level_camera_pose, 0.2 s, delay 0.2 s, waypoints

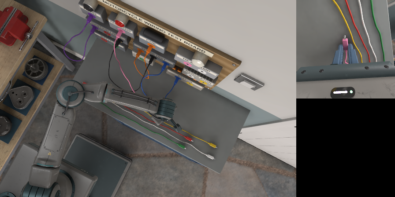R 73 1313 130, 2 100 -1, -73 1 -68, 11. Base. Camera 1335, 0 99 16, 100 0 0
R518828282502600499427501432011 B500500500

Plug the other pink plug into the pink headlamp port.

R518828283502600500450501413000 B501500500
